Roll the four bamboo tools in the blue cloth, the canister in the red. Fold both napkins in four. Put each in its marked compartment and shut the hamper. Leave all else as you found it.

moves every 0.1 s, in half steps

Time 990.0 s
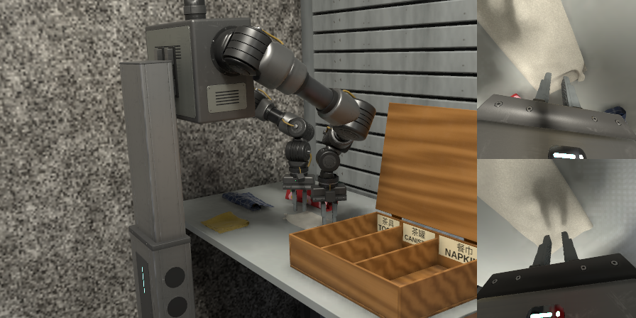C512 R567655688500600499600500497021e577560635 L548655730500600500404500526022e508558766

hold
R500500500500500500500
R500504500 L503502497
R500510500 L511506486
R500514500 L514510478
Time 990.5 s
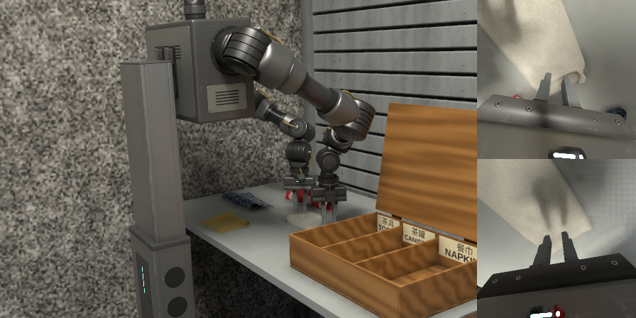C512 R567656688500600499600500497021e577561635 L549656729500600500404500526022e509558765

R502518499 L515516476
R501520497 L512520482
R499518498 L505520491
R498514501 L500514500
hold
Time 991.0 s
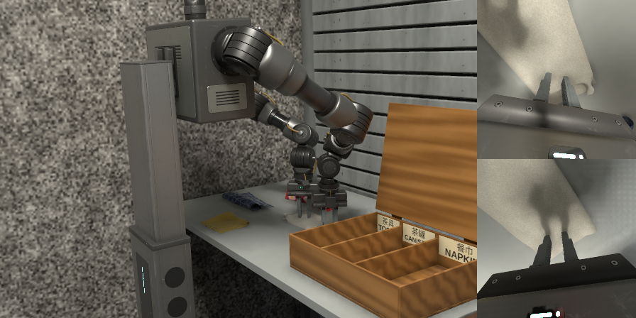C512 R567660688500600499600500497021e575563635 L551660725500600500404500526022e511560759

L500502500
hold
hold
hold
R500502500 L500502500
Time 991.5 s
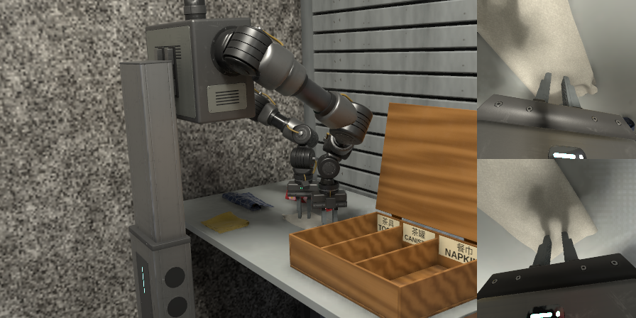C512 R567661688500600499600500497021e575563635 L551661725500600500404500526022e511561759

R500504500 L500506500
L500508500
hold
hold
hold
hold
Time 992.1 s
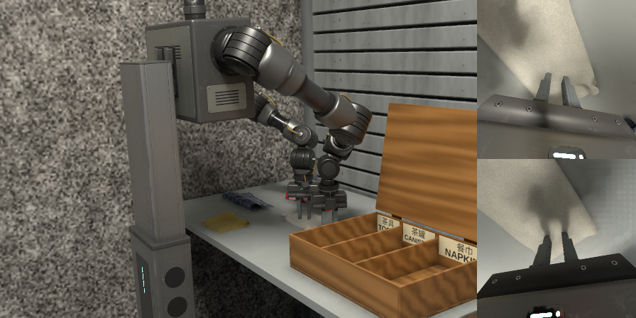C512 R567661688500600499600500497021e575563636 L551661725500600500404500526022e511561759

R500504500
hold
hold
R501502502500498500500 L497504499
R503502501500496500500 L495502498500496500500
R505502502500490500500 L491502495500490500500
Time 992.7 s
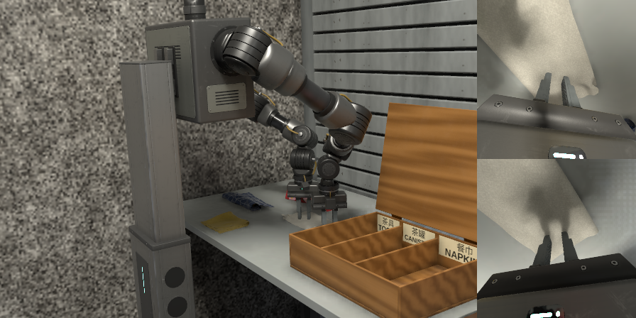C512 R567661688500600499600500498021e575563636 L551661725500600500403500526022e510561759

R505502502500486500500 L488504492500486500500
R508502503500482500500 L483504492500482500500
R509500505500478500500 L477504488500478500500
R510502507500474500500 L475504487501474502500
R510502509500470500500 L474504485501470502500
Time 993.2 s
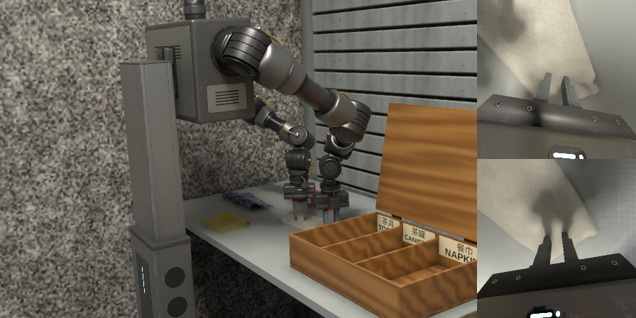C512 R569661689500600499599500516021e575561638 L547661723500600500400500508022e507564760

R510502509500468500500 L472504482500468500500
R509502511500466500500 L469504479500466500500
R508500514500464500500 L471504478500464500500
R507502516500464500500 L471504478500464500500
R507502516500466500500 L472504477500464500500
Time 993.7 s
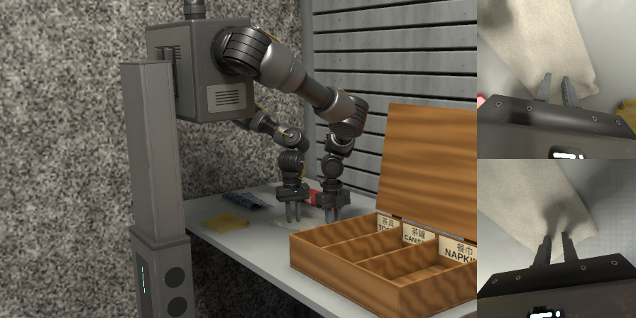C512 R571661692500600499589500545021e575559642 L540661717501600501402501478022e503569760

R504502518500464500500 L473504475498464501500
R501502517500464500500 L475504474498464501500
R500502520500464500500 L475504474501464502500
R498502521500466500500 L477504473501464502500
R496502521500464500500 L479504472500464500500
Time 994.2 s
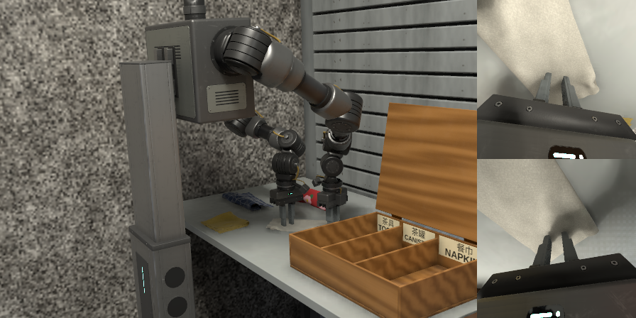C512 R572661697500600499573500568021e573556648 L534661712500600500413500451022e499574757

R495502522501464502500 L480504474500464500500
R492502521501464502500 L481504471500464500500
R490502522500466500500 L483504471500464500500
R490502522500466500500 L483504471500464500500
R486502524500464500500 L484502470500464500500
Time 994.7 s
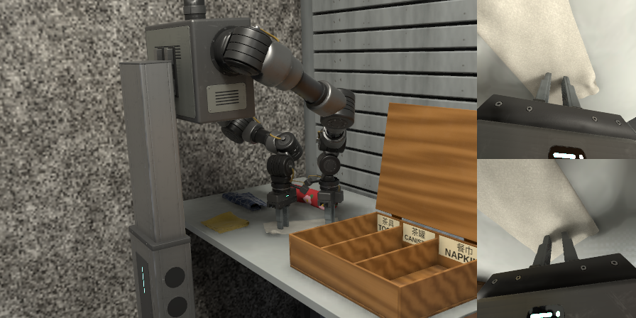C512 R570662703500600500545500589021e569555655 L530661704500600500435501424022e496579753

R486502522500464500500 L487502471500464500500
R483502521500466500500 L488504473500466500500
R482502519500466500500 L490504472500466500500
R482502519498470501500 L491502475501470502500
R485502515498474501500 L493502479501474502500
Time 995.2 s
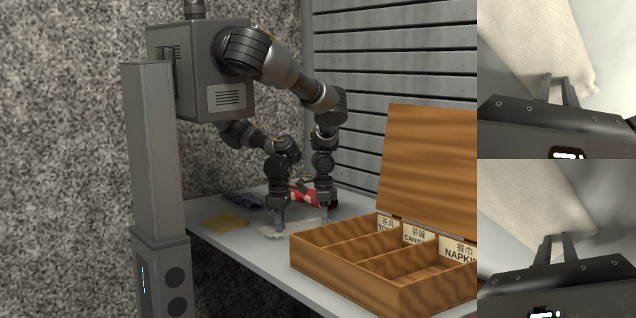C512 R566661708501600499516501599021e564553661 L527661697500600500461500408022e494583747

R486502513500478500500 L496504482500478500500
R487502510501482502500 L496502486500480500500
R488502508501486502500 L497502488500484500500
R491502504500490500500 L499504492500490500500
R495502502500494500500 L498504495500494500500
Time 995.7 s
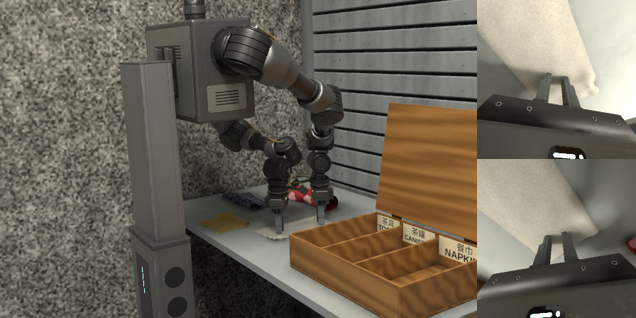C512 R563661710500600500501500600021e562553664 L526661693500600500475500403022e494584744

hold
hold
hold
hold
R501482497500504500504 L502484504500504500509e522480514
R505466496500512500500 L505466511500508500500e543456529
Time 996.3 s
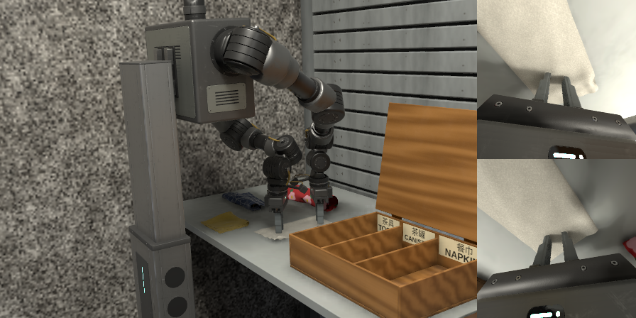C512 R563659710500600500501500600025e563552663 L526659693500600500475500403030e495583744

R510464493500520500500 L513460525499518498500e547446542
R510478489499528503500 L518466536499526498500e537448549
R509488485500532504500 L521474541498528496500e527450551
R508492488502532504500 L522478540497530497500e522450549
R510494487501532502500 L523484542497530497500e519450548
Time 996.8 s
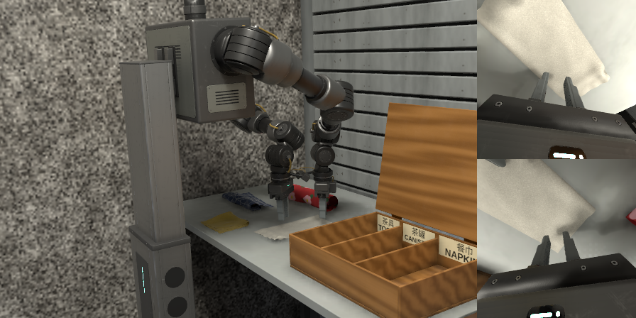C512 R565655707498600500527500596025e570549658 L531652703503600498453500412031e504570756

R510494487501532502500 L527486541498530496500e517452543
R511494486501532502500 L537490543498530496500e512460536
R510496487502532504500 L547496542497530497500e508468527
R510496487502532504500 L552500543497528497500
R508496488501532502500 L554500542497530497500
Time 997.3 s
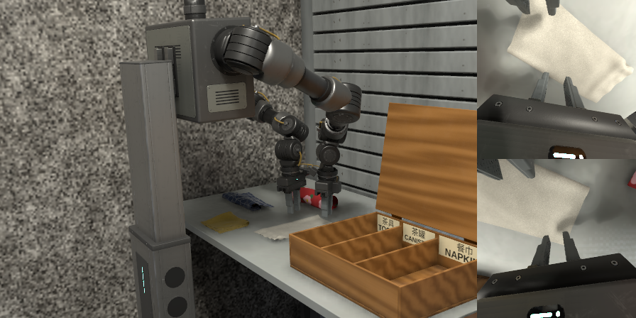C512 R568653704496600502554500584025e573551652 L542650714505600495432500427031e507560765

R507500490501532502500 L554500542497530497500
R506504493501532502500 L556502543497530497500
R506508495501532502500 L558510542498528496500
R505510498503532501500 L563520538498526496500
R504512498503532501500 L559530529499522498500
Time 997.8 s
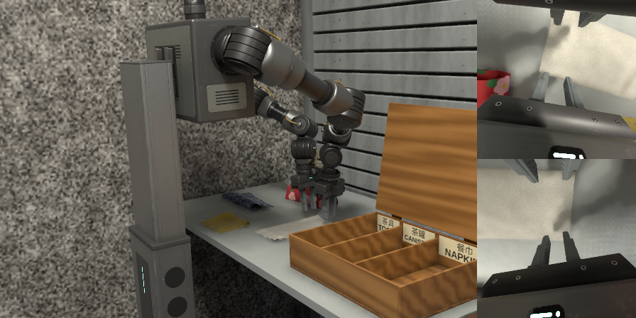C512 R569655703496600505576500565025e574554648 L557653724505599491415500447031e511555765

R504512498503532501500 L551534521500516500500
R503512497503530501500 L532534512500510500500
R503514497501524502500 L515528504
R502518499501516502500 L504516500
R500522500
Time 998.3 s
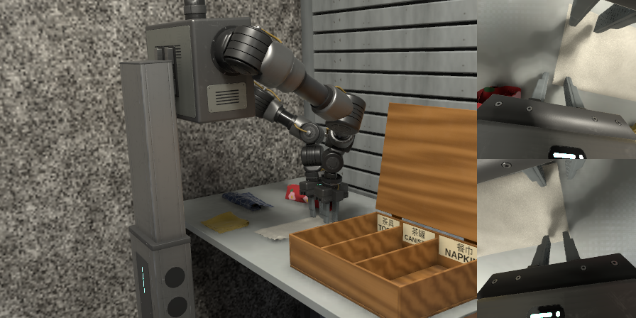C512 R570659702496600507588501548025e573558646 L563660726505599491412500452031e515557756

R498516501
R500506500 L498500501
R500500500500502500500
hold
hold
